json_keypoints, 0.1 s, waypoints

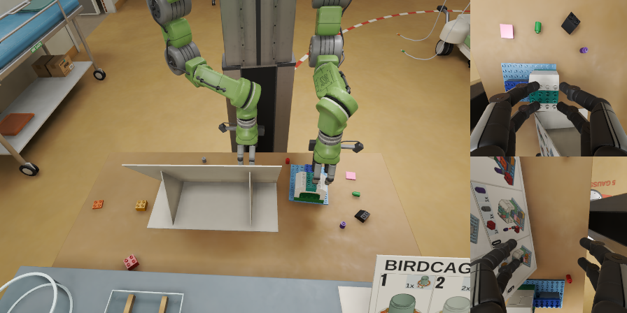R 239 -56 93, 0 0 -100, -99 14 0, 100, tips 19 -58 147, 18 58 146, -18 58 147, -18 -58 146. L 363 160 127, 1 0 -100, 98 -19 1, 30, tips 19 24 147, 18 -22 147, -18 -22 147, -18 22 147. Base. Camera 904 -57 802, -68 -5 -73, 1 100 -7
{"right": {"points": [239.4, -56.1, 213.4, 298.8, -64.3, 93.5, 180.2, -47.7, 93.4], "thumb": [18.9, -58.0, 146.6], "index": [18.4, 57.7, 146.4], "middle": [-18.4, 57.7, 146.7], "ring": [-18.4, -58.0, 146.5]}, "left": {"points": [362.5, 159.3, 246.8, 387.9, 155.1, 127.0, 338.9, 164.6, 126.6], "thumb": [18.6, 23.8, 146.9], "index": [18.4, -22.2, 147.0], "middle": [-18.4, -21.7, 147.1], "ring": [-18.4, 21.8, 146.8]}, "base": [0.0, 0.0, 0.000]}

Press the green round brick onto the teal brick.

{"right": {"points": [239.7, -55.6, 213.8, 299.6, -63.1, 94.1, 180.9, -48.0, 93.6], "thumb": [18.9, -57.8, 146.6], "index": [18.4, 57.9, 146.4], "middle": [-18.4, 57.0, 146.9], "ring": [-18.4, -57.8, 146.3]}, "left": {"points": [383.4, 197.7, 226.5, 417.4, 192.1, 106.7, 351.7, 204.8, 106.2], "thumb": [18.6, 31.8, 146.0], "index": [18.4, -31.6, 146.9], "middle": [-18.4, -32.1, 146.3], "ring": [-18.4, 32.3, 146.6]}, "base": [-0.8, -0.6, 0.000]}
